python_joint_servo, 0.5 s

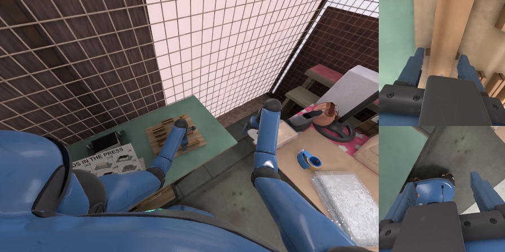R joints 2 33 79 0 -112 -2, 617 -235 201, 0 0 -100, 0 -100 0, 94. L joints -5 17 74 0 -92 133, 532 172 35, -2 -1 -100, 80 61 -2, 60. Torso joints 722. Base. Camera 102 18 879, 57 14 -81, 24 -97 0
right.servo_j([0.036, 0.575, 1.374, 0.000, -1.950, -0.036])
right.gripper.move(0.094)
left.servo_j([-0.092, 0.294, 1.295, 0.008, -1.609, 2.314])
left.gripper.move(0.060)
torso.move(0.722)
base.move(0.000, 0.000, 0.000)

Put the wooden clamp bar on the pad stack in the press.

left.servo_j([-0.092, 0.295, 1.288, 0.008, -1.602, 2.314])
left.gripper.move(0.020)
